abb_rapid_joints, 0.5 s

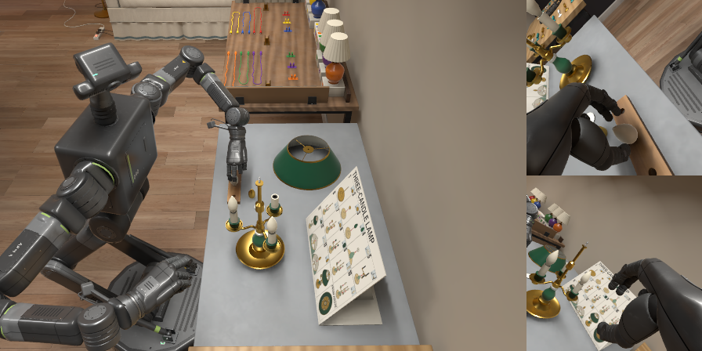R joints 119 112 -105 111 153 -62 -70, 331 -374 340, 35 54 -76, 41 64 65, 49, tips 15 15 124, 24 79 125, 6 78 125, -10 40 66, -22 39 60. L joints 71 83 -95 121 108 -45 -63, 303 272 80, 0 0 -100, -11 99 0, 42, tips 15 -19 124, 24 -76 125, 6 -76 125, -10 -40 66, -22 -39 59. Torso joints 259. Base. Camera 612 -890 1197, -12 72 -69, 99 16 0
T_ROB_R: MoveAbsJ [118.9,112.2,-105.2,111.4,153.2,-61.7,-70.1], vmax, fine, tool0;
T_ROB_R: g_MoveTo 48.9;
T_ROB_R: Set_thumb [15.0,14.8,124.0];
T_ROB_R: Set_index [23.6,78.9,125.1];
T_ROB_R: Set_middle [6.3,78.5,125.3];
T_ROB_R: Set_ring [-9.9,40.0,65.6];
T_ROB_R: Set_little [-21.6,38.8,59.6];
T_ROB_L: MoveAbsJ [71.4,83.0,-95.1,120.5,108.3,-44.9,-62.9], vmax, fine, tool0;
T_ROB_L: g_MoveTo 42.1;
T_ROB_L: Set_thumb [15.2,-18.6,124.2];
T_ROB_L: Set_index [24.0,-75.5,125.4];
T_ROB_L: Set_middle [6.0,-75.7,125.3];
T_ROB_L: Set_ring [-9.6,-40.3,66.0];
T_ROB_L: Set_little [-21.7,-38.9,59.2];
Set_torso [259.3];
Set_base [0.0,0.0,0.0];

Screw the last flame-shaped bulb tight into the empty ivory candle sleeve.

T_ROB_R: Set_thumb [15.1,15.0,124.0];
T_ROB_R: Set_index [23.5,78.5,125.1];
T_ROB_R: Set_middle [6.3,78.2,125.2];
T_ROB_R: Set_ring [-9.9,40.0,65.7];
T_ROB_R: Set_little [-21.4,38.8,59.6];
T_ROB_L: MoveAbsJ [68.5,81.1,-96.3,118.1,107.6,-41.6,-65.2], vmax, fine, tool0;
T_ROB_L: g_MoveTo 42.2;
T_ROB_L: Set_thumb [15.4,-18.6,124.2];
T_ROB_L: Set_index [24.0,-75.6,125.4];
T_ROB_L: Set_middle [6.0,-75.8,125.3];
T_ROB_L: Set_ring [-9.7,-40.2,65.8];
T_ROB_L: Set_little [-21.0,-39.1,58.8];
Set_base [0.1,0.0,0.0];
